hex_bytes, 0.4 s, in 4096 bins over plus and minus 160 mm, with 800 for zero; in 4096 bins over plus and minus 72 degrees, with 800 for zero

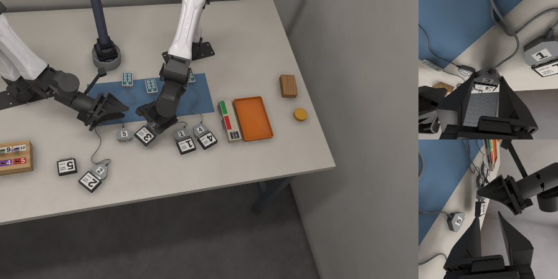R -112 1083 613, 91 30 -29, 33 -94 7, 40. L -6 1131 596, -38 86 -33, 75 8 -65, 52. Camera 1984, 13 89 44, 99 -15 0

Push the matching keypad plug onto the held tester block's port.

8008008008008008007807EB8B38E76327F95DB70C
